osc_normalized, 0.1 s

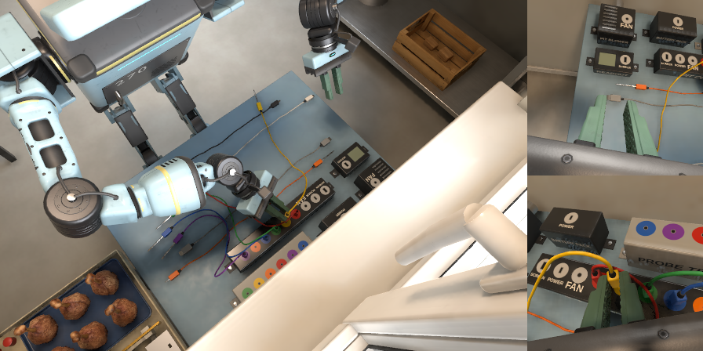R 619 40 89, 67 34 -66, 44 -90 -1, 12. L 474 332 199, 57 -7 -82, -10 -99 1, 22. Base. Camera 780 -191 991, -28 27 -92, 64 77 3

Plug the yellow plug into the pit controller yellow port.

[0.006, -0.003, -0.013, 0.000, 0.000, 0.000, 1.00, 0.000, 0.000, 0.000, 0.000, 0.000, 0.000, 0.60, 0.000, 0.000, 0.000]
